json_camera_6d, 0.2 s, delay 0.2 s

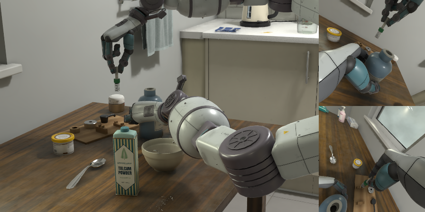R -140 -125 1676, -8 97 23, -92 2 -39, 0, tips 20 45 153, 26 69 155, 9 56 79. L -29 36 1701, 11 22 97, 99 -1 -11, 73, tips 22 -12 153, 30 -104 155, 6 -106 154. Base. Camera 585, -3 -96 -28
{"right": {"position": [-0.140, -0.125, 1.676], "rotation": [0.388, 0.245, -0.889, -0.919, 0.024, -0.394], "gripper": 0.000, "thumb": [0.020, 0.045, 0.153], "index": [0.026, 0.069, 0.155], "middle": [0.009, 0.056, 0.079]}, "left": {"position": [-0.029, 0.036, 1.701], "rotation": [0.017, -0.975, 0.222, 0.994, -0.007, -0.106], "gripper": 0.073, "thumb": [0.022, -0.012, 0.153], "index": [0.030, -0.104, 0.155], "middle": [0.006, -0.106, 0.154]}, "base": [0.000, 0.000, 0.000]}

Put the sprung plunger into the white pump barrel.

{"right": {"position": [-0.052, -0.150, 1.657], "rotation": [0.470, 0.225, -0.853, -0.881, 0.058, -0.470], "gripper": 0.000, "thumb": [0.026, 0.060, 0.148], "index": [0.027, 0.054, 0.150], "middle": [0.009, 0.055, 0.080]}, "left": {"position": [-0.029, 0.036, 1.701], "rotation": [0.015, -0.975, 0.223, 0.994, -0.009, -0.106], "gripper": 0.059, "thumb": [0.023, -0.031, 0.152], "index": [0.029, -0.094, 0.154], "middle": [0.007, -0.098, 0.153]}, "base": [0.000, 0.000, 0.000]}
